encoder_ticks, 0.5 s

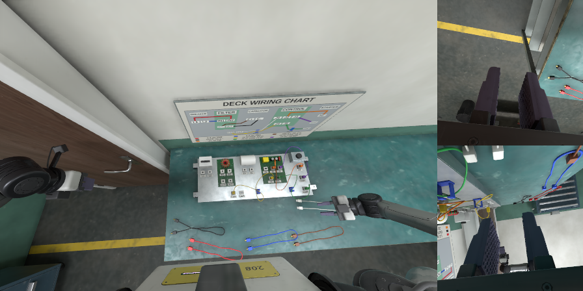R joints 29 85 -101 88 164 -54 22, 156 -479 114, -5 80 -59, -100 -7 0, 28. L joints 57 97 -75 132 81 -74 36, 300 450 337, 0 0 -100, 0 -100 0, 24. Torso joints 609. Base. Head -4 69. Camera 216 -4 852, 36 -2 -93, -6 -100 0
2376,3014,897,3049,3919,1437,2300,28,2700,3155,1194,3547,2970,1204,2462,24,609,0,0,2048,2007,2831

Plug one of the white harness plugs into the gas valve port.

1972,2998,1320,3028,3916,1421,2317,28,2702,3156,1197,3548,2974,1200,2461,24,606,0,0,2048,2007,2831
